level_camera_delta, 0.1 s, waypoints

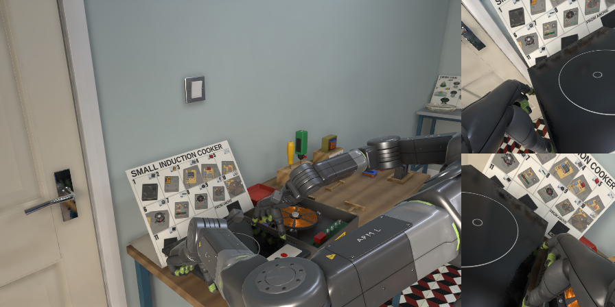R 100 552 902, -5 100 -1, -70 -3 71, 71, tips 14 -12 123, 16 104 124, 6 44 74, -10 40 66, -21 39 60. L -95 553 701, 11 98 16, 72 3 -69, 72, tips 13 12 122, 15 -106 124, 6 -43 75, -10 -40 66, -21 -39 60. Base. Camera 627, -1 32 95, 100 2 0

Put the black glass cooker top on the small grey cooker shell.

R496470494499499500498t514504501i504504499m500500500r500500500l499500500 L505472505500502499499t514500500i505501501m500500500r500500500l500500500 B500500500
